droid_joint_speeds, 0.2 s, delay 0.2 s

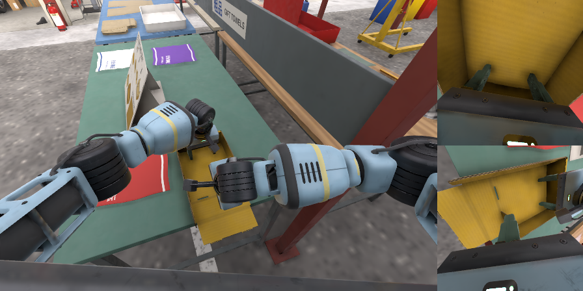R joints 91 18 -99 113 40 -77 -9, 434 20 898, 47 19 -86, 80 32 51, 0. L joints 84 3 -78 41 -118 77 60, 616 89 815, 8 3 -100, -37 93 0, 79. Torso joints 476. Base. Camera 141 4 1395, 67 3 -75, 5 -100 0

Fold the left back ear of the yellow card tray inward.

[-0.06, -0.42, -0.07, -0.02, -0.06, -0.26, 0.32, 1.00, 0.00, -0.01, 0.00, -0.02, 0.00, -0.01, -0.01, 0.28, 0.001, 0.000, 0.000, 0.00]
